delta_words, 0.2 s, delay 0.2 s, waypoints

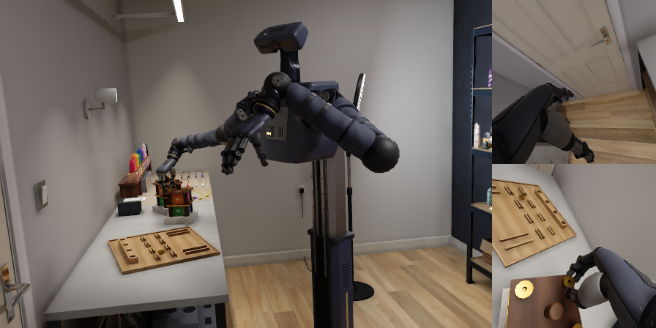R -405 440 2199, 2 100 -4, -66 -1 -76, 16, tips 15 31 124, 24 64 126, 6 61 125, -10 43 56, -22 41 51. L -13 189 1163, 0 100 0, 84 0 54, 96, tips 15 12 123, 21 -106 124, 4 -106 125, -13 -107 122, -28 -104 102. Base. Camera 625, -1 16 99, 100 6 0

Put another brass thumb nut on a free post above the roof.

R down 6 tipaway 0 close 15t502511497i499493498m500498499r500500500l500500500 L left 1 down 1 near 1 B500500500
